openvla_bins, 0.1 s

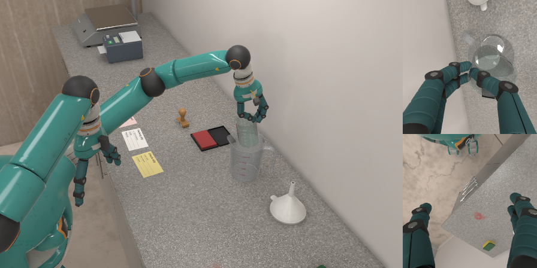R -245 104 978, -1 79 61, 36 -56 74, 126, tips 0 -75 146, 12 74 147, -12 74 147. L 175 -53 1338, 30 71 64, -92 39 0, 0, tips 0 8 144, 12 -5 145, -12 -5 146. Camera 1914, 1 -79 -61

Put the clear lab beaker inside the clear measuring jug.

128 128 128 128 128 128 255 128 128 128 128 128 128 128 128 128 128 138 136 128 129 129 1 128 128 128 128 128 128 128 128 128
